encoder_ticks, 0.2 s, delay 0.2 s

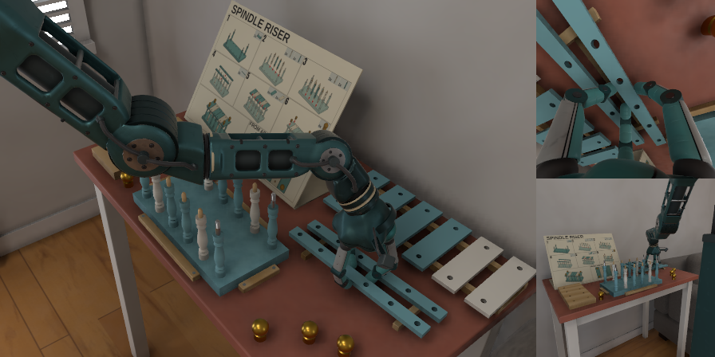R joints 20 33 52 -22 -50 -145, 574 -210 33, 0 0 -100, -69 72 0, 30, tips 0 -23 153, 20 12 154, -20 12 152. Torso joints 714. Base. Camera 114 -722 763, 38 69 -62, 88 -48 1
2272,2421,2645,1801,1476,399,30,0,-23,153,20,12,154,-20,12,152,714,0,0,2048

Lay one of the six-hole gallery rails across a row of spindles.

2237,2386,2846,1813,1305,372,15,0,-21,153,14,8,153,-18,10,151,714,0,0,2048
